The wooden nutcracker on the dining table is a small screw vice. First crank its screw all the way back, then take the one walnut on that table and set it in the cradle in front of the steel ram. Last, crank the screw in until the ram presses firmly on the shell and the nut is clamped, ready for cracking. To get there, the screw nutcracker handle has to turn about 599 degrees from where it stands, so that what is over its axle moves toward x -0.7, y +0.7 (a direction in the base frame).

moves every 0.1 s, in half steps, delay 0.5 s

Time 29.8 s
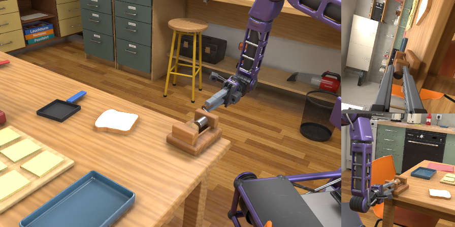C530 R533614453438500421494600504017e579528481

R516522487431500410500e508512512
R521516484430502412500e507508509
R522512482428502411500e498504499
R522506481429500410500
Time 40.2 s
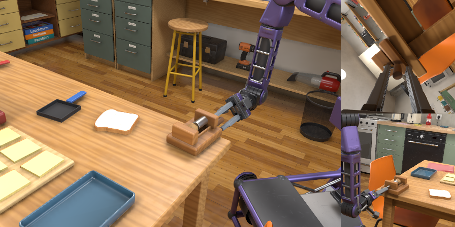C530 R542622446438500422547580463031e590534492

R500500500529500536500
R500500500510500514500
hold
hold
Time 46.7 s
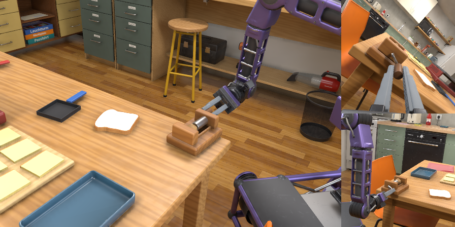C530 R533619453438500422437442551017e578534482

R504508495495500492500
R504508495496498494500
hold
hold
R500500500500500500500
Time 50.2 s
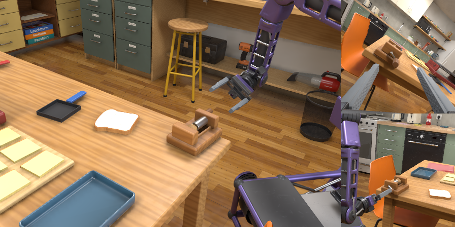C530 R547615470438499422432450554080e589533491

done
